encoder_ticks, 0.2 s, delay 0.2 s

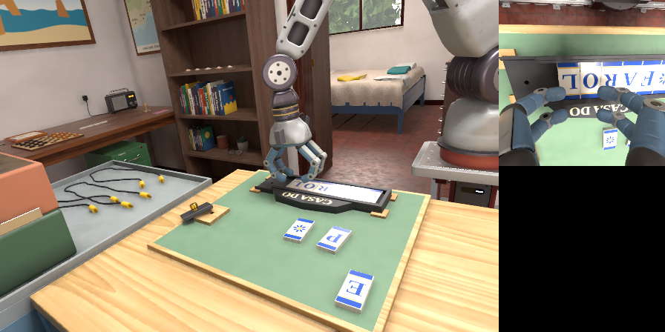R joints 52 28 120 6 37 -148, 591 -342 54, 0 11 -99, -1 99 11, 41, tips 18 -29 131, 18 29 131, -18 29 131, -18 -29 131. Torso joints 343. Base. Camera 1200 -5 369, -73 -58 -36, -58 81 -12
2642,2362,3414,2121,2473,364,41,18,-29,131,18,29,131,-18,29,131,-18,-29,131,343,0,0,2048

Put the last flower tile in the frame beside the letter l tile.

2491,2384,3380,2078,2442,529,41,18,-29,131,18,29,131,-18,29,131,-18,-29,131,343,0,0,2048
